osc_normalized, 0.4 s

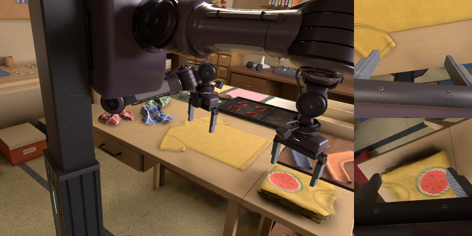R 367 -420 936, 6 1 -100, 3 100 2, 110. L 374 -34 924, 0 0 -100, 0 -100 0, 110. Base. Camera -285 -678 1332, 59 71 -39, 78 -62 6

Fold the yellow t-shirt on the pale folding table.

[0.044, 0.155, -0.167, 0.058, -0.122, -0.010, -1.00, 0.000, 0.000, 0.000, 0.000, 0.000, 0.000, -1.00, 0.000, 0.000, 0.000]
